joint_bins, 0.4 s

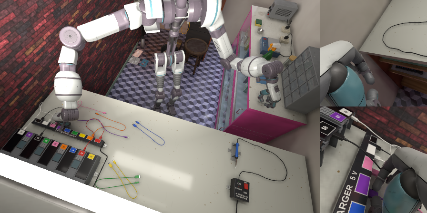R joints 79 78 -109 70 61 -76 135, 424 -905 15, 2 -10 -99, -61 -79 7, 3, tips 22 42 133, 27 74 137, 9 56 78. L joints 24 31 10 113 20 -97 18, 621 482 202, 0 1 -100, -94 -34 -1, 2, tips 24 -42 133, 27 -75 135, 9 -54 93. Torso joints 568. Base. Camera 1010 -382 1102, -48 15 -86, 22 97 5

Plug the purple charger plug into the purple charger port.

128 128 128 128 128 128 128 17 128 126 128 128 131 128 128 128 131 128 128 128 128 128 128 128 5 128 128 128 128 128 128 128 128 128 128 128 128 128
